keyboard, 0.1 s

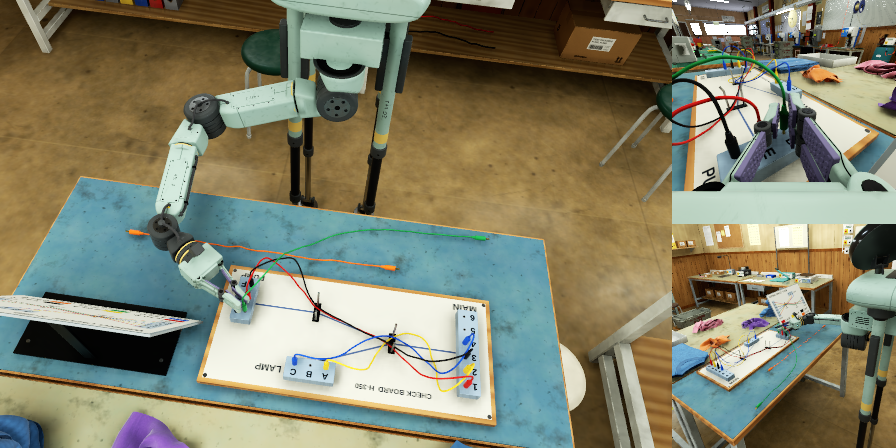R -162 977 475, 76 10 -64, -64 1 -77, 10. Base. Camera 1860, 4 82 58, 100 -5 0

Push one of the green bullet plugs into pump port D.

> f3 x10
